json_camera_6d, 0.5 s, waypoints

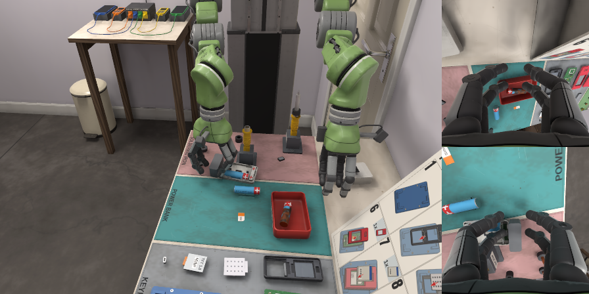R -21 54 894, -1 85 52, -95 -17 26, 36, tips 18 -26 146, 18 26 147, -18 26 147, -18 -26 146. L 248 85 753, -2 92 38, -12 38 -92, 26, tips 19 21 147, 18 -21 147, -18 -21 147, -18 21 147. Base. Camera 1440, -3 -80 -61
{"right": {"position": [-0.021, 0.054, 0.894], "rotation": [-0.311, 0.497, -0.810, -0.950, -0.167, 0.262], "gripper": 0.036, "thumb": [0.018, -0.026, 0.146], "index": [0.018, 0.026, 0.147], "middle": [-0.018, 0.026, 0.147], "ring": [-0.018, -0.026, 0.146]}, "left": {"position": [0.248, 0.085, 0.753], "rotation": [0.992, 0.063, -0.107, -0.123, 0.378, -0.917], "gripper": 0.026, "thumb": [0.019, 0.021, 0.147], "index": [0.018, -0.021, 0.147], "middle": [-0.018, -0.021, 0.147], "ring": [-0.018, 0.021, 0.147]}, "base": [0.000, 0.000, 0.000]}

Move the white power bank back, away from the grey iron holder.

{"right": {"position": [-0.021, 0.053, 0.894], "rotation": [-0.305, 0.497, -0.812, -0.952, -0.160, 0.260], "gripper": 0.014, "thumb": [0.018, -0.017, 0.146], "index": [0.018, 0.015, 0.147], "middle": [-0.018, 0.015, 0.147], "ring": [-0.018, -0.016, 0.147]}, "left": {"position": [0.247, 0.085, 0.752], "rotation": [0.993, 0.062, -0.105, -0.121, 0.379, -0.918], "gripper": 0.026, "thumb": [0.019, 0.022, 0.147], "index": [0.018, -0.021, 0.147], "middle": [-0.018, -0.021, 0.147], "ring": [-0.018, 0.020, 0.147]}, "base": [0.000, 0.000, 0.001]}
